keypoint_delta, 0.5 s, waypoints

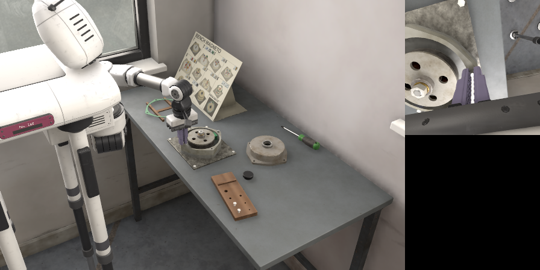R -81 1000 1392, 0 100 0, -86 0 -51, 6. Base. Camera 1065, 0 57 82, 100 0 0

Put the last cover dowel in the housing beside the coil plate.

R500495500513501507487501492
